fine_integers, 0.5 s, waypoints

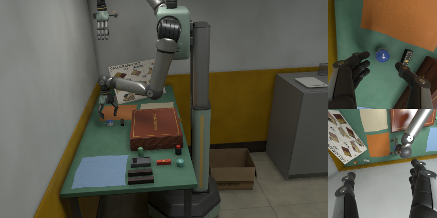R 475 -104 561, 0 0 -100, 0 100 0, 126, tips 0 -75 145, 23 74 147, 0 74 147, -23 74 147. L 485 45 76, 0 0 -100, -97 -26 0, 60, tips 0 40 145, 23 -38 147, 0 -38 147, -23 -38 147. Base. Camera 79 1654 858, 2 -91 -42, -100 -1 -4
47490,-10366,56105,0,-31403,-13,12610,0,-7530,14509,2303,7363,14674,0,7363,14674,-2303,7363,14674,48502,4542,7590,-24893,19146,45,5962,0,3973,14492,2303,-3765,14680,0,-3759,14687,-2303,-3812,14654,0,0,0

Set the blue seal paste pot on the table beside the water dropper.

47498,-10378,56103,-2,-31404,0,12610,0,-7528,14510,2303,7360,14675,0,7360,14675,-2303,7360,14675,48631,4466,2541,-24888,19142,22,5983,0,3917,14527,2303,-3740,14683,0,-3734,14690,-2303,-3748,14685,-8,13,0
